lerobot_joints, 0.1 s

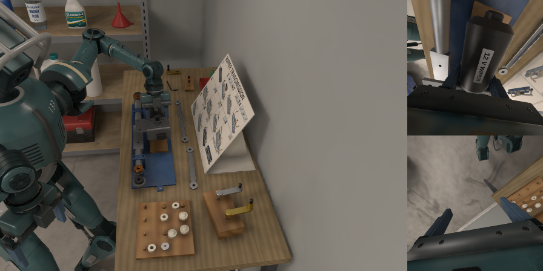R joints 114 63 -81 119 -64 111 -118, 340 -260 257, -1 -1 -100, 0 100 -1, 110. L joints 82 114 -87 130 101 -71 -41, 274 404 76, 18 -25 -95, 82 57 1, 58. Torso joints 370. Base. Camera 795 -545 928, -25 72 -65, 93 36 4
{"right_j1.pos": 113.9, "right_j2.pos": 63.0, "right_j3.pos": -80.6, "right_j4.pos": 119.3, "right_j5.pos": -64.1, "right_j6.pos": 110.9, "right_j7.pos": -118.0, "right_grip.pos": 100, "left_j1.pos": 82.2, "left_j2.pos": 114.0, "left_j3.pos": -86.8, "left_j4.pos": 130.3, "left_j5.pos": 101.3, "left_j6.pos": -70.9, "left_j7.pos": -41.3, "left_grip.pos": 53, "t1.pos": 370.1, "forward.pos": 0.0, "left.pos": 0.0, "turn_left.pos": 0.0}

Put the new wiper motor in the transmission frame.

{"right_j1.pos": 113.7, "right_j2.pos": 63.3, "right_j3.pos": -80.7, "right_j4.pos": 119.6, "right_j5.pos": -64.3, "right_j6.pos": 110.7, "right_j7.pos": -118.1, "right_grip.pos": 100, "left_j1.pos": 80.2, "left_j2.pos": 110.1, "left_j3.pos": -86.6, "left_j4.pos": 131.2, "left_j5.pos": 95.6, "left_j6.pos": -74.3, "left_j7.pos": -37.7, "left_grip.pos": 43, "t1.pos": 371.9, "forward.pos": -0.1, "left.pos": -0.1, "turn_left.pos": 0.0}
